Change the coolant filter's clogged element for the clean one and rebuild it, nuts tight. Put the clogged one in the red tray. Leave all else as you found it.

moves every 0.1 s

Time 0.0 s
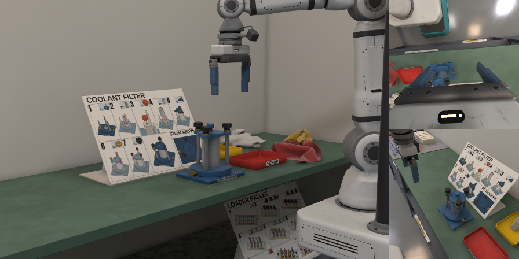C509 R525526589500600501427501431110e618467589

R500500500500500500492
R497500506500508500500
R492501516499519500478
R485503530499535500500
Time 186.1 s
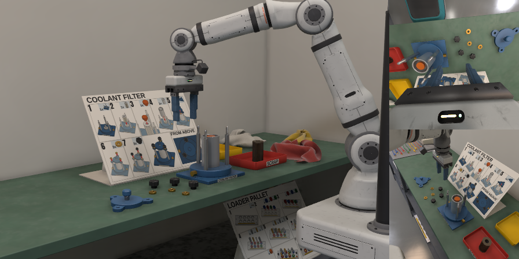C509 R490548611500600501427501431057e581476596

R460500449499500500496
R460500449
R460502449500500501497
R460504449
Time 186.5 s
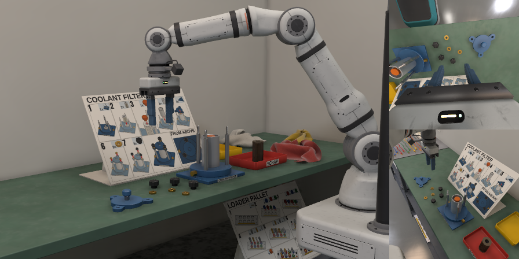C509 R474548590500600501427501431050e566483589

R461512451500500500496
R464524454499500500500
R470538461499500500496
R477549470
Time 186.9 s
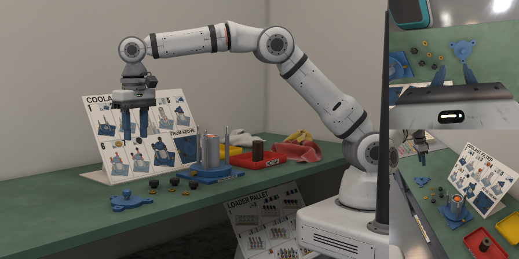C509 R459557572501600500427501431042e551496581

R484556480500500501497
R490559488
R496551494
R499537498
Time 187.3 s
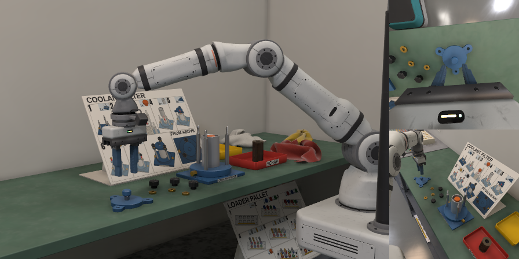C509 R454579565500600501427501431039e544504578

R500521500
R500509500
hold
R500500500
hold
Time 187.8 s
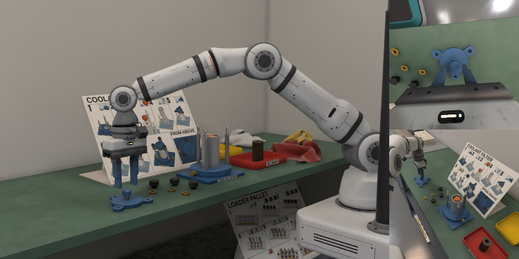C509 R454585565500600500427500431039e543505578

R501504500500500500496
R501512500
R501517500
R500516500
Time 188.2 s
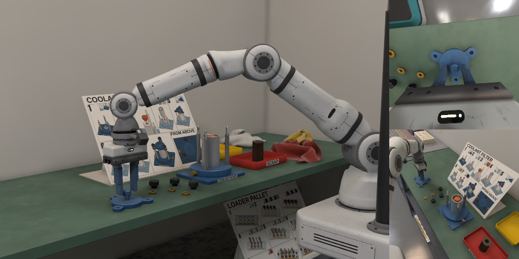C509 R454590565500600500427500431035e543506578

R501510500
hold
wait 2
R500500500500500500477
hold
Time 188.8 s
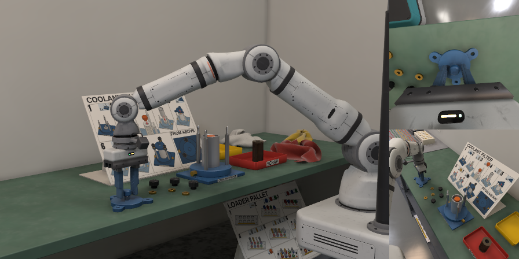C509 R454592565500600500427500431035e542506578

hold
R500499500
hold
hold
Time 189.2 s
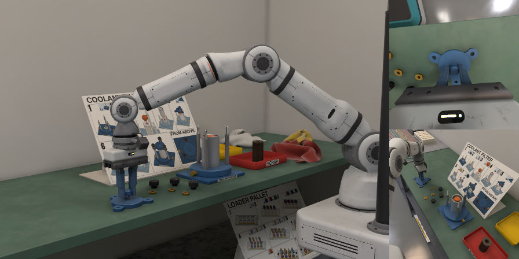C509 R454592565500600500427500431023e542506578

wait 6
R500489500
R500476501
R502458502
R504446505
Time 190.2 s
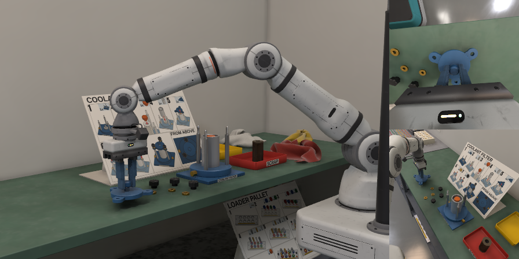C509 R454584566500600500427500431023e544504578

R507439510
R512438516
R518442523
R523447529
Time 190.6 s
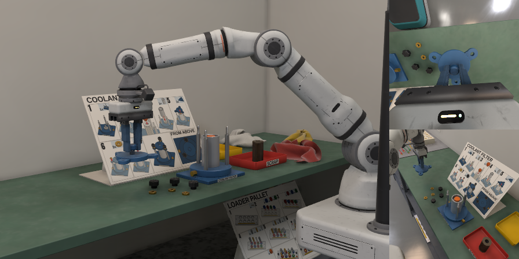C509 R459559572500600500427500431023e552495582

R528455537
R533464543
R537474547
R539482549
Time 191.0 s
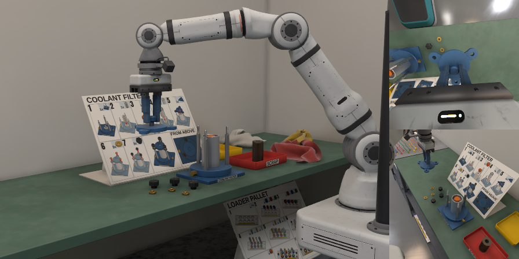C509 R472544588500600500427500431023e565484589

R540490551
R540495552
R540498552
R540498552
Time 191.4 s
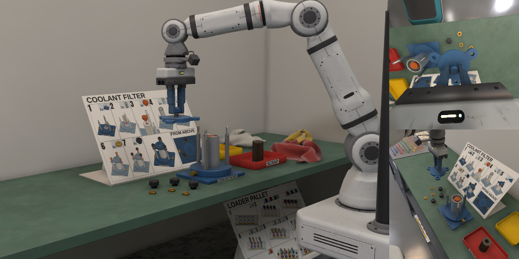C509 R488542609500600500427500431023e580476595

R541499552
R540501552
R538507549
R535512545
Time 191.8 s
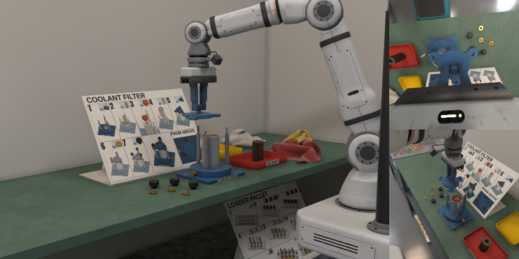C509 R505543630500600500427500431023e592472599

R525517532500501500500
R514517518
R505512506
hold
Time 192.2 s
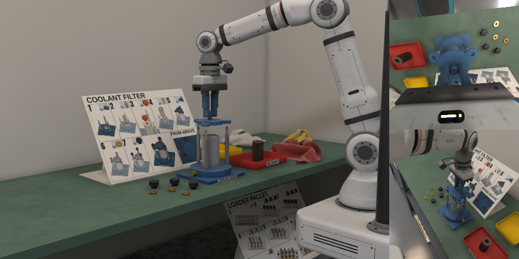C509 R512549638500600500427500432023e595471601

hold
hold
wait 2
R500500500
R500502500
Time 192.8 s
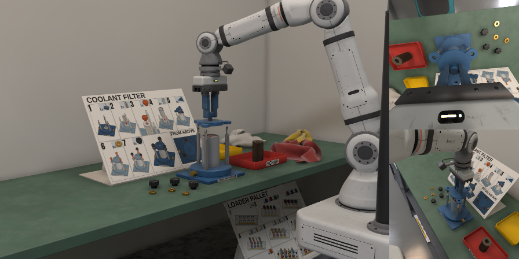C509 R512550638500600500427500432023e595471601

R500504500
R501505499
R501505499
R500504500
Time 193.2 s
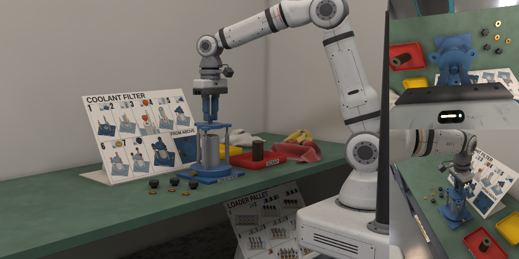C509 R512552638500600500427500432023e594471601

R500504500
R500505500
R500505500
R500505500
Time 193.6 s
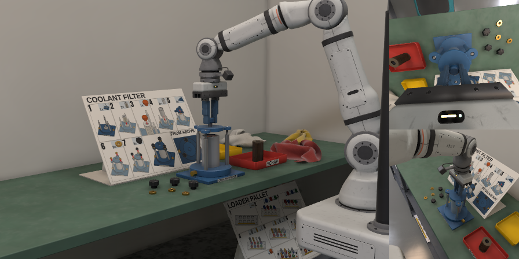C509 R512555638500600500427500432023e594472601

R501504500
R501504500
R500504500
R500505500
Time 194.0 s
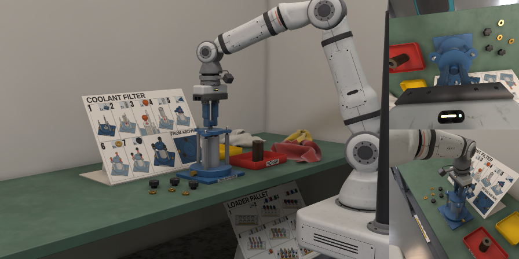C509 R512557638500600500427500432023e593472602

R500504500
R501504500
R501503500
hold
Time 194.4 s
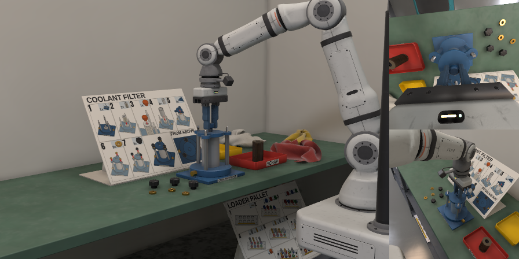C509 R512558638500600500427500432023e593472602

hold
R500501500500500500512
hold
hold
hold
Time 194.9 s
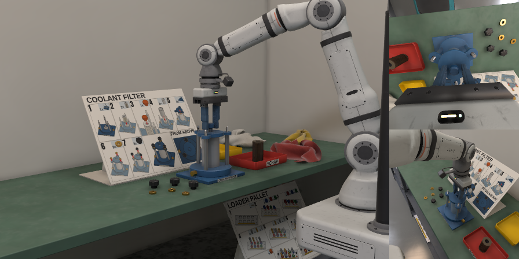C509 R512559638500600500427500432035e593472602

hold
hold
R500495500
R500487500
R500479500
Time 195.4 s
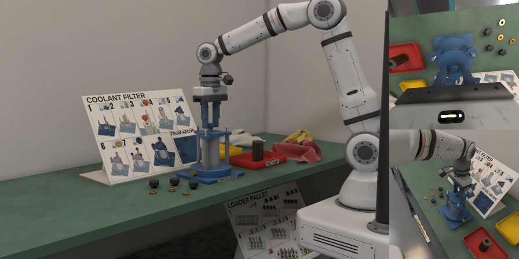C509 R512557638500600500427500432035e593472602

R500475500
R499477498500499500500
R496482495500498500500
R489488484500495500500
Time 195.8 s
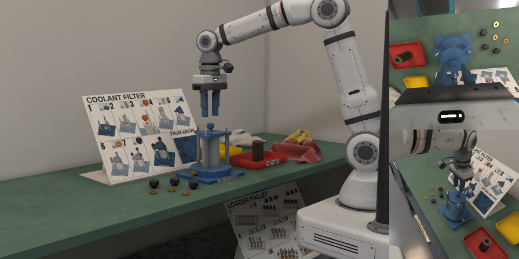C509 R512548638500600500428500431035e595471601

R479493470500490500500
R471498456500486500500
R465500448500484500500
R463505445500483500500
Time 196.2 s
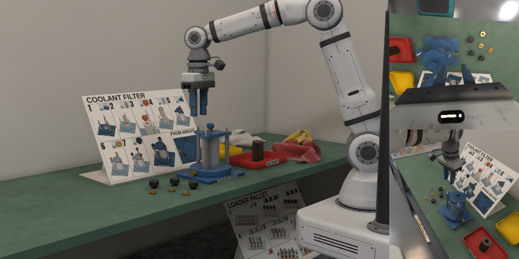C509 R501546622500600501441500420035e589473598

R463513446499483500500
R467527452499483500500
R473542460499483500500
R480554470500483501500
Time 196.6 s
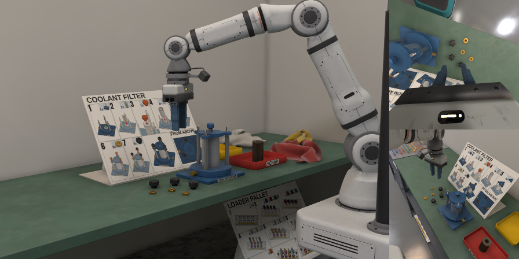C509 R487556602501600500462501408035e577477593

R486562479500483501500
R492564487499483501500
R496564492499483500500
R498555496500486500500
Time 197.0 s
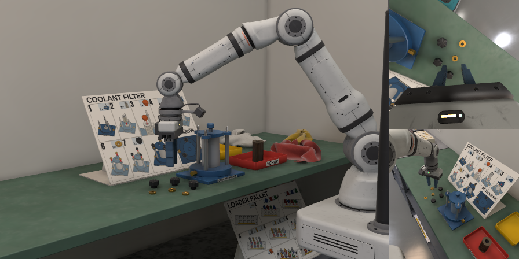C509 R482581596500600500485500401035e566483592

R499541499500490501500
R500524500500494501500
R501510500
R500502500
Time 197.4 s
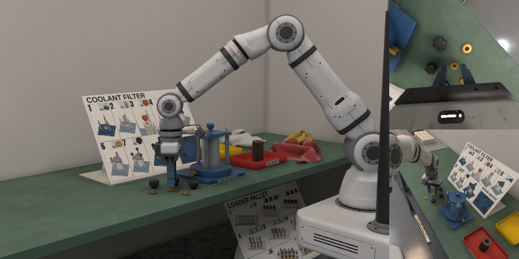C509 R482594595500600500495500400035e561487592

hold
hold
R500505500500500500497
R500509500
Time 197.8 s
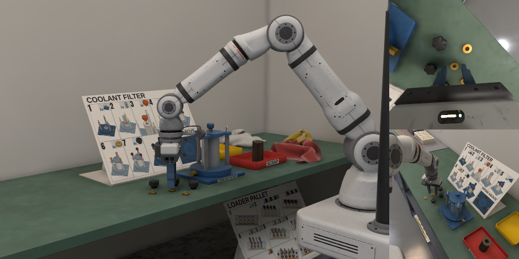C509 R482595595500600500495500400033e561487592

R501508500
R501503500
R500502499
R500503499
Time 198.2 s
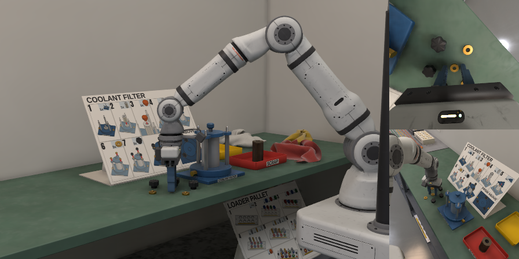C509 R482597595500600500495500400032e560488592

hold
hold
R500500500500500500483
hold
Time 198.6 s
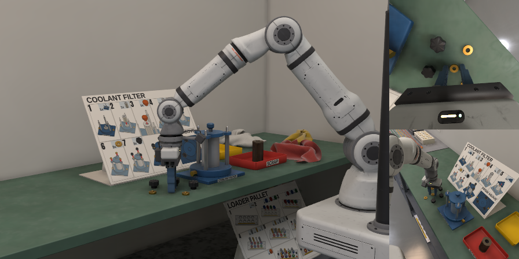C509 R482597595500600500495500400024e560488592

hold
hold
hold
hold
R500489500500505500500
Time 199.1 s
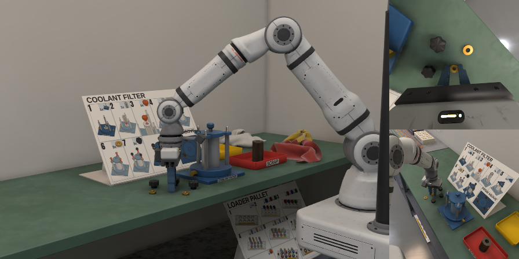C509 R482597595500600500495500400020e560488592

R500476501500512500500
R501457502500525500500
R503445503500537500500
R506436507500545500500
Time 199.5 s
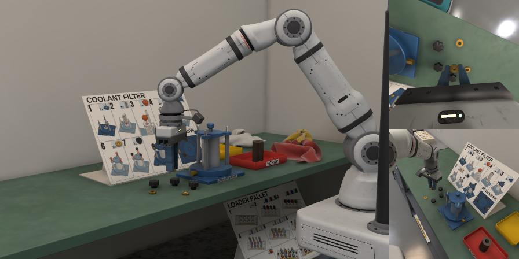C509 R483579596499600500456500410020e567483592

R510435512500547499500
R516439520500547499500
R522446527500547499500
R531460537500547500500
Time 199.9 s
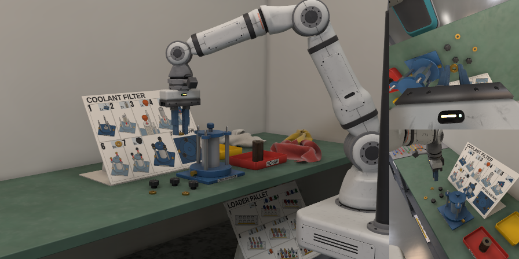C509 R491555605500600500410500457020e579476594

R538475544500547500500
R540490546500544499500
R536499542500540499500
R524509529500531499500
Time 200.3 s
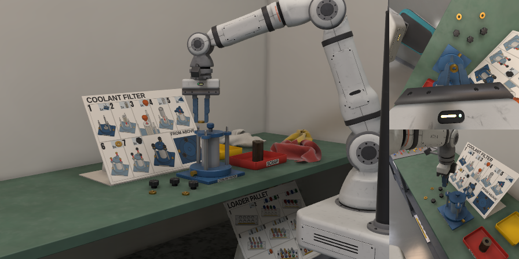C509 R506551622500600500401500515020e592472597

R513514516501521499500
R505512506501510499500
hold
hold
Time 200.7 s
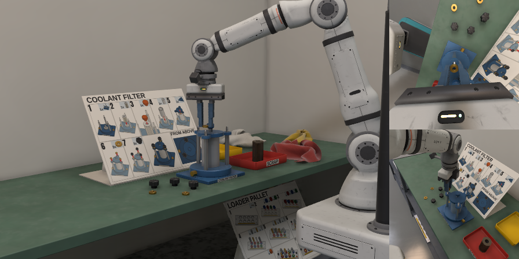C509 R508555625500600500404500528020e593471598

hold
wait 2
R500501500
R499503500
R499505500
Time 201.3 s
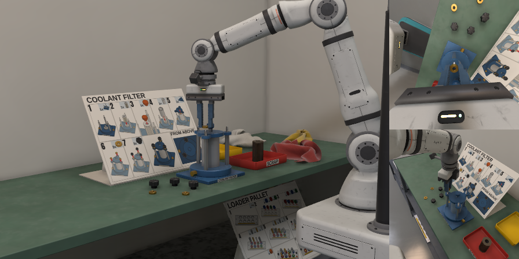C509 R508556625500600500404500528020e593471598

R500506499
R501506499
R500505500
R500505500
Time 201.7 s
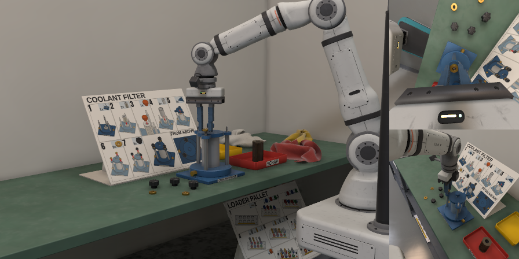C509 R508558625500600500404500528020e592472598

R500505500
R501505500
R500505500
R500506500
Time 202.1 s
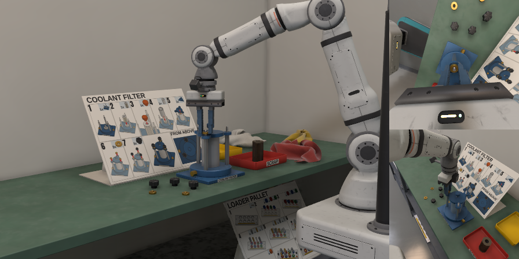C509 R508560625500600500404500528020e592472598

R500506500
R500504500
hold
R500501500500501500500
hold
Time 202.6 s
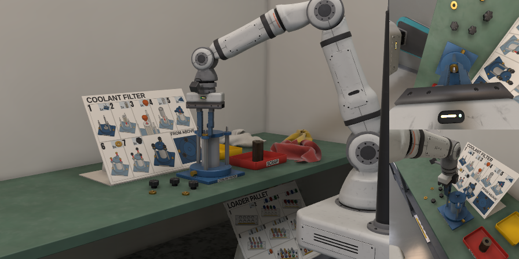C509 R508561625500600500404500528020e591472598

hold
R500501500500500500512
hold
hold
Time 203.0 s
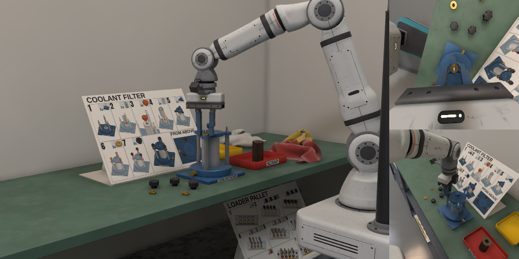C509 R508562625500600500404500529032e591472598

hold
R501495500
R500487500
R500479500
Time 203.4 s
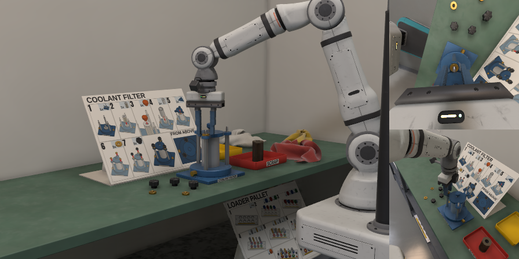C509 R508560625500600500404500529032e592472598

R500475500
R499477498500497500500
R497482493500494500500
R492489480500484500500
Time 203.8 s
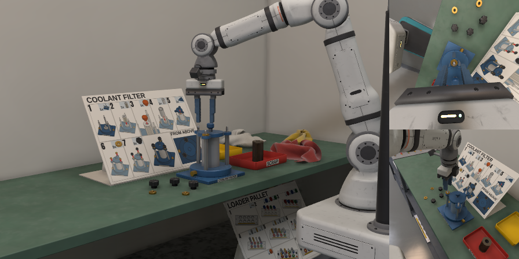C509 R507551624500600500403500525032e594471597

R486494463500472500500
R480500449500461500500
R477505441499454500500
R478517443499451500503
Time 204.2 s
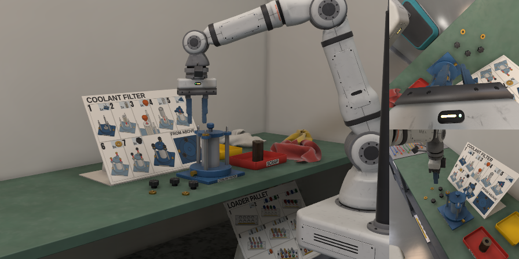C509 R500550605500600500403500476032e590472593

R482533450499451500500
R486550462500451501500
R490561474499451501500
R494565484499451501500
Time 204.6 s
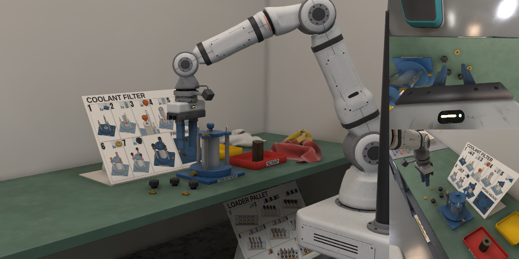C509 R493568589500600500442500419035e580476589

R497565491500452500500
R499556496500459501500
R500542498500470501500
R501525500500482501500
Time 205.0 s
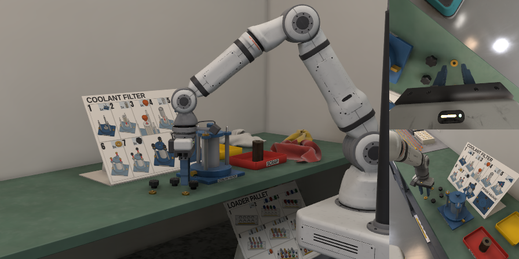C509 R492591586500600500495500400035e570481588

R501510500500492500500
R500502500
hold
hold
hold
